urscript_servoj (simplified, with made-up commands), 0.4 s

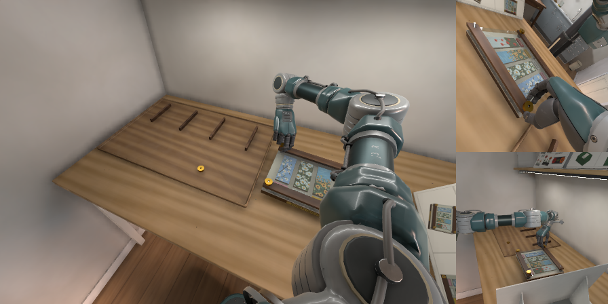R joints 88 74 -102 59 111 -112 -155, 383 -538 67, 0 0 -100, -78 62 0, 24, tips 15 27 124, 24 66 125, 6 66 126, -10 40 66, -21 39 60. Torso joints 633. Base. Head -38 46. Camera 117 -55 555, 55 -42 -72, -61 -79 0
servoj([1.5444, 1.2867, -1.7754, 1.0325, 1.9439, -1.9622, -2.7103])
rq_move(192)
set_thumb([0.015, 0.027, 0.124])
set_index([0.024, 0.066, 0.125])
set_middle([0.006, 0.066, 0.126])
set_ring([-0.010, 0.040, 0.066])
set_little([-0.021, 0.039, 0.060])
set_torso([0.633])
set_base([0.000, 0.000, 0.0000])
set_head([-0.6621, 0.8045])

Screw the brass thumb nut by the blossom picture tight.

servoj([1.5429, 1.2840, -1.7761, 1.0357, 1.9374, -1.9631, -2.7065])
rq_move(240)
set_thumb([0.015, 0.036, 0.123])
set_index([0.023, 0.061, 0.124])
set_middle([0.006, 0.061, 0.124])
set_ring([-0.010, 0.040, 0.064])
set_little([-0.021, 0.039, 0.058])
set_base([0.000, 0.000, -0.0001])
